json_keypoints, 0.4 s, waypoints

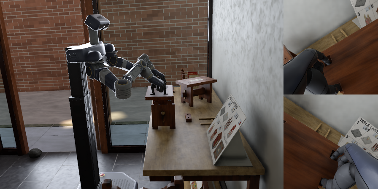R 467 -90 1052, -2 14 -99, 100 2 -1, 32, tips 15 16 124, 15 83 125, 6 45 63, -10 42 56, -22 41 51. L 465 100 1051, -1 -14 -99, -100 -3 1, 33, tips 14 -17 124, 16 -83 125, 7 -45 62, -10 -43 56, -22 -42 51. Base. Camera 569 -1866 1565, -12 95 -28, 99 10 -6
{"right": {"points": [469.4, -106.1, 1171.0, 441.2, -90.4, 1052.5, 493.7, -89.2, 1051.8], "thumb": [15.5, 16.5, 124.2], "index": [15.3, 83.1, 125.0], "middle": [6.5, 44.8, 62.7], "ring": [-10.5, 42.0, 56.0], "little": [-21.9, 41.4, 51.1]}, "left": {"points": [465.7, 117.4, 1170.2, 438.6, 99.6, 1051.7, 491.1, 101.4, 1051.0], "thumb": [14.4, -16.5, 124.3], "index": [16.1, -83.2, 125.3], "middle": [6.6, -45.0, 62.3], "ring": [-10.4, -43.2, 55.7], "little": [-22.1, -42.2, 51.0]}, "base": [0.0, 0.0, 0.000]}

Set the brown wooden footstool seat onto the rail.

{"right": {"points": [488.9, -106.3, 1158.9, 470.1, -90.0, 1040.1, 506.8, -89.1, 1040.1], "thumb": [19.2, 60.5, 108.3], "index": [21.1, 33.6, 107.4], "middle": [6.5, 44.8, 62.6], "ring": [-10.7, 42.3, 55.7], "little": [-21.2, 40.4, 51.8]}, "left": {"points": [486.0, 118.1, 1157.8, 467.2, 100.5, 1039.1, 505.5, 101.6, 1039.0], "thumb": [18.5, -60.5, 108.4], "index": [21.5, -34.6, 108.3], "middle": [6.5, -45.0, 62.7], "ring": [-10.1, -42.6, 55.8], "little": [-21.7, -42.2, 51.2]}, "base": [0.4, 0.1, 0.000]}
